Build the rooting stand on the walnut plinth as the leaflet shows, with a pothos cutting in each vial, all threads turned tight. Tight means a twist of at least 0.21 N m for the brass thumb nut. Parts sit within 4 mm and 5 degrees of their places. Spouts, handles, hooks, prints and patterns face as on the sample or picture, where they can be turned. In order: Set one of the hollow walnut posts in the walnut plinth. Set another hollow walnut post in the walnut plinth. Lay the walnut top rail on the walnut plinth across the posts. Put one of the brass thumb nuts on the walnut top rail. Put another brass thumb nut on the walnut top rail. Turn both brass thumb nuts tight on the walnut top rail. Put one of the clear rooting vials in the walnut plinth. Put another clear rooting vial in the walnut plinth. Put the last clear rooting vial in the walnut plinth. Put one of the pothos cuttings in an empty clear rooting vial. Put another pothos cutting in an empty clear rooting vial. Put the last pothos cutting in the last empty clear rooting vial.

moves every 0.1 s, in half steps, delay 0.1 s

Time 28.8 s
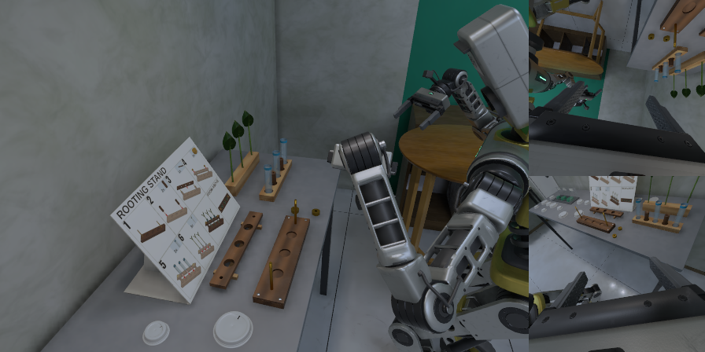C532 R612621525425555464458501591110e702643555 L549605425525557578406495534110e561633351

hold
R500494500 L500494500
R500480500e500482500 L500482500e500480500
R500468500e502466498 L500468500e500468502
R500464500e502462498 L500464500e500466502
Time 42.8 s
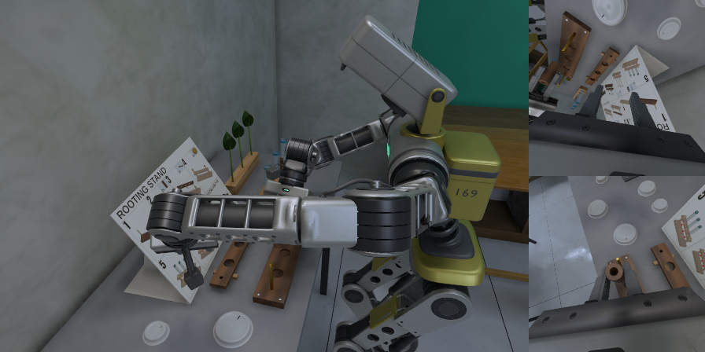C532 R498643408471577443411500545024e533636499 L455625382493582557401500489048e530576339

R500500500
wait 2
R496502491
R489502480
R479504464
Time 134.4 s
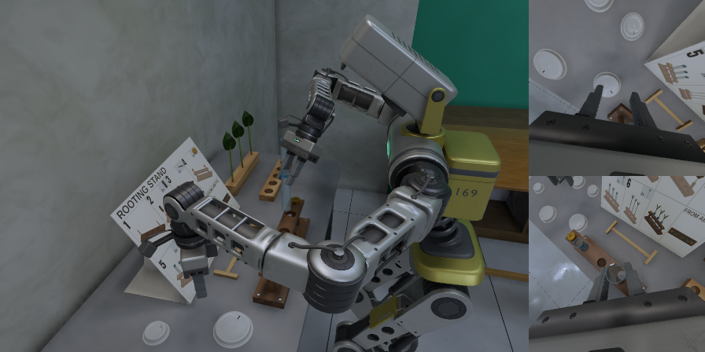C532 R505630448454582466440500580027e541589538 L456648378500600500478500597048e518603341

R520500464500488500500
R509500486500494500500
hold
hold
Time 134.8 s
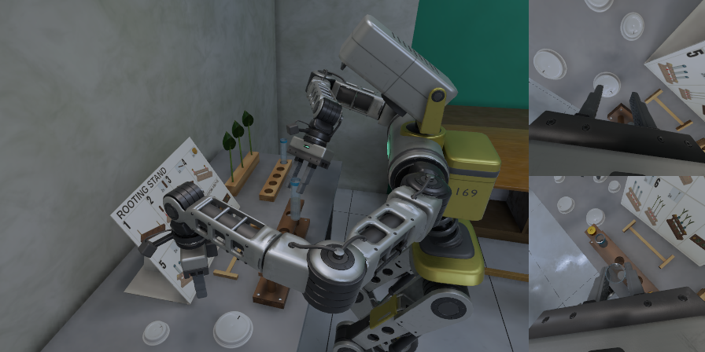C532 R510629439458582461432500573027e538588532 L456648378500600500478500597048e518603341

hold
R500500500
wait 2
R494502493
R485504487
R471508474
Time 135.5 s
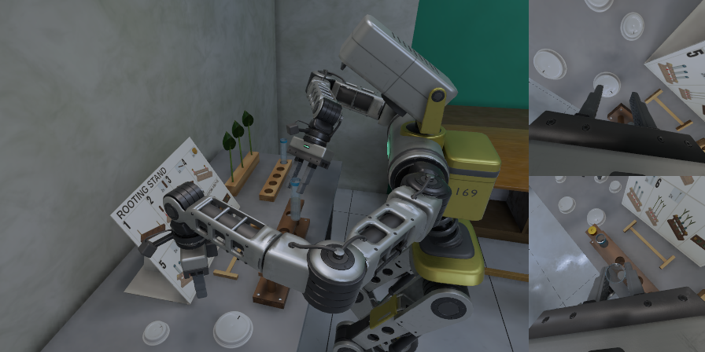C532 R509629438458582461431500573027e538588532 L456648378500600500478500597048e518603341

R461512466
R466516469
R479518480
R490520492
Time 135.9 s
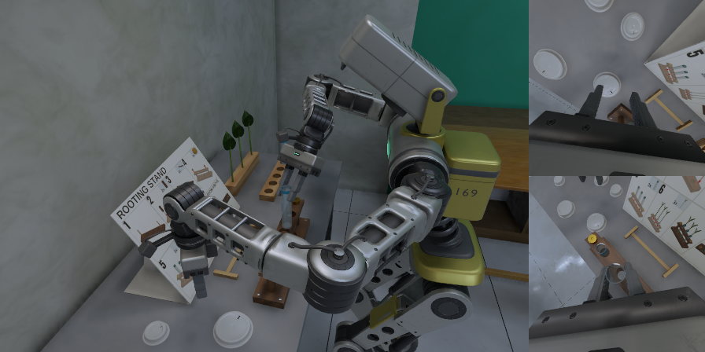C532 R503632432458582461431500573027e534590525 L456648377500600500478500597048e518603341

R497522497
R500532500
R500546500
R500560500e496524501
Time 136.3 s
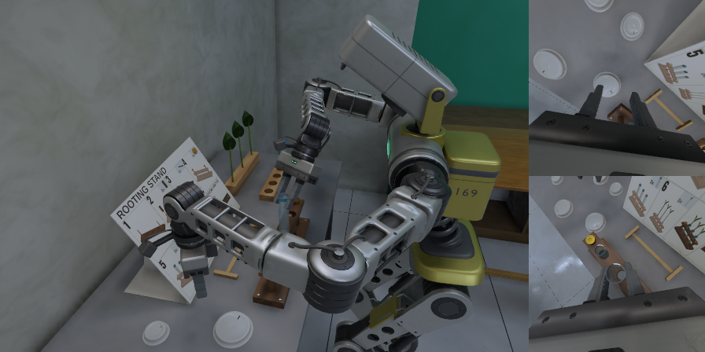C532 R501637431458582461432500573027e533593524 L456648378500600500478500597048e518603341

R502566500
R502564500
R500556500
R500538500
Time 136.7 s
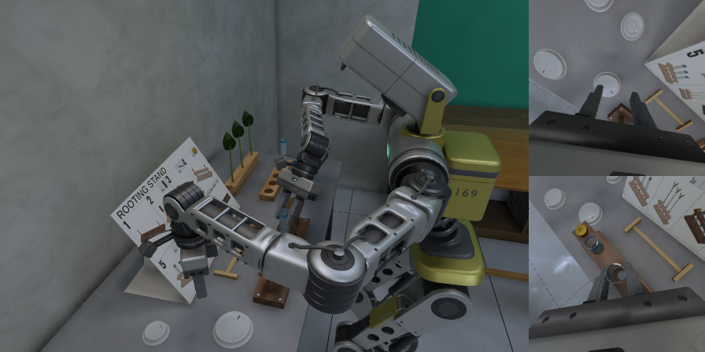C532 R501651431458582461432500573027e532599524 L456648377500600500478500597048e518603341

R500520500
hold
hold
hold
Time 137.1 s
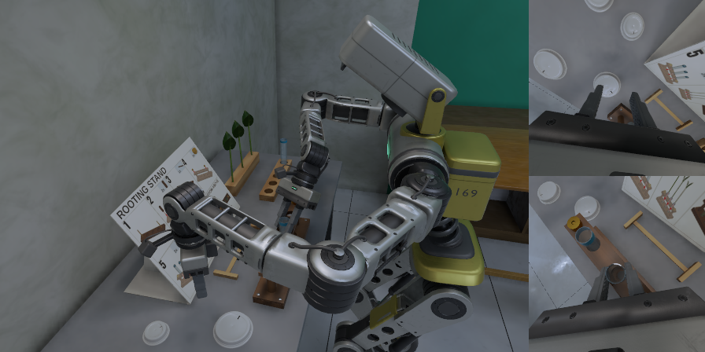C532 R501656431458582461431500573027e532603524 L456648378500600500478500597048e518603341

R500500502500500500520
hold
hold
hold
R500498500
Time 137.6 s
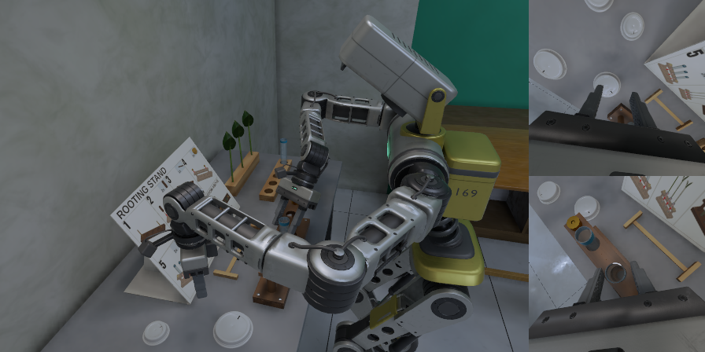C532 R501656431458582461431500573047e532603524 L456648378500600500478500597048e518603341

R502492501
R509476510
R519456520500502500500
R532446538500508500500
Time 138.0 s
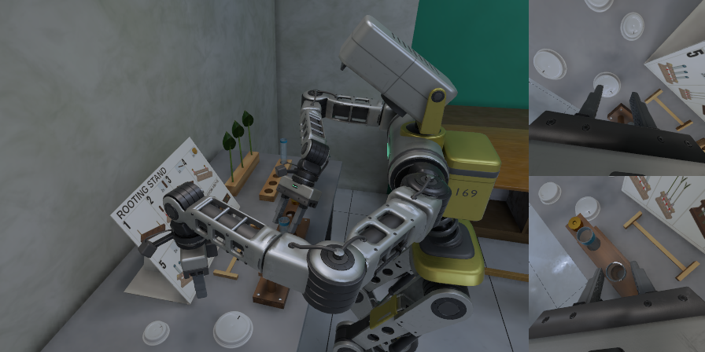C532 R502654432458582461431500573047e533602525 L456648378500600500478500597048e518603341

R543450560500518500500e526462549
R542464582500528500500e535466560
R534478599500536500500e543476568
R522490610500538498500e552486572
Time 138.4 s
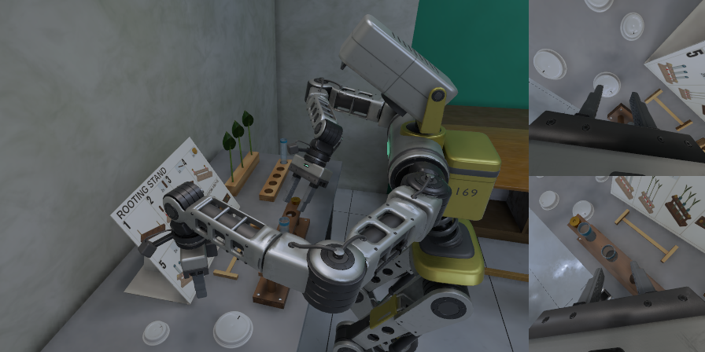C532 R510644444453582466441500581047e538594535 L456648378500600500478500597048e518603341

R515496616501538498500
R510500619502538500500
R503502618500540500500
R500504619500540500500
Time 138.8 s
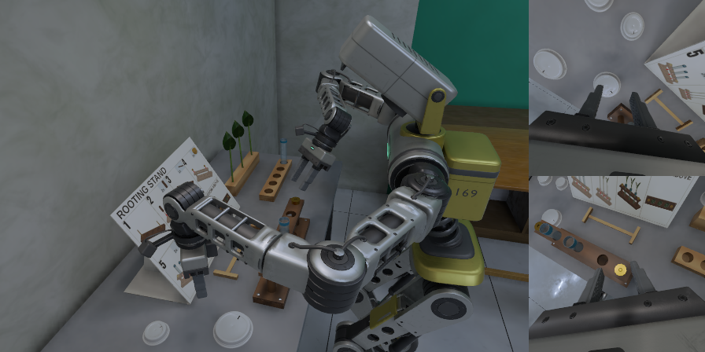C532 R514642468446582480465500594047e550593551 L456648378500600500478500597048e518603341

R499504617502538500500e578510562
R499504617501536498500e582510552
R497504618500536500500e587510545
R497504618500538500500
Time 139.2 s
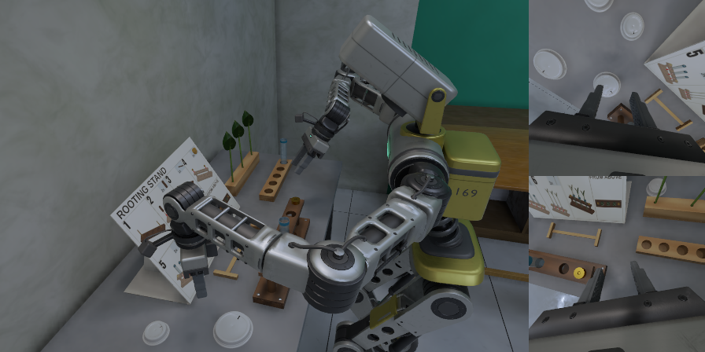C532 R514642493443582495492500600047e567596564 L456648378500600500478500597048e518603341

R499504617502538500500
R499504617502536500500
R499504617500536500500
R499502617500536500500
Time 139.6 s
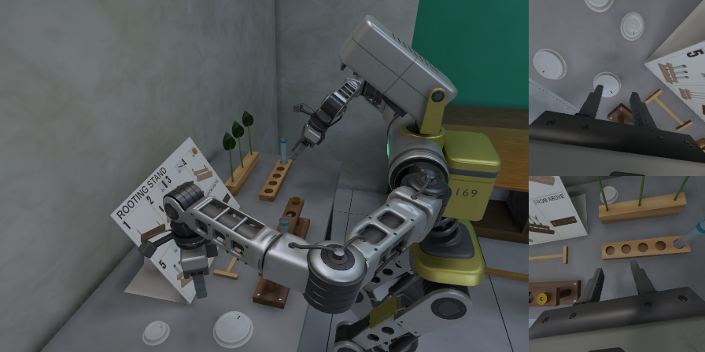C532 R514643518444582511519500598047e585600572 L456648378500600500478500597048e518603341

R501502617502538500500
R501502615502536500500
R502502613500536500500e544502502
R499508599500532500500
